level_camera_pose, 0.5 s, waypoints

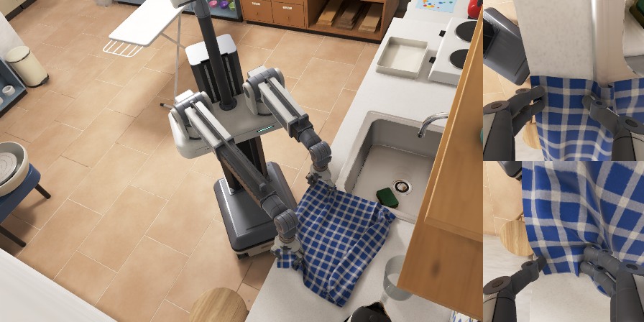R -66 1406 593, -7 99 -13, 97 4 -24, 51, tips 0 -33 145, 12 37 147, -12 32 147. L 101 1409 910, 0 100 0, 78 0 -62, 53, tips 0 36 145, 12 -35 146, -12 -35 146. Camera 2336, -14 78 61, 98 17 0
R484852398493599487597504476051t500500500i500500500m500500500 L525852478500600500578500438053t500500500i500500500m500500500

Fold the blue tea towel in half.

R484852398488598484598509482042t500504500i500494500m500497500 L525853477501600500578499438054
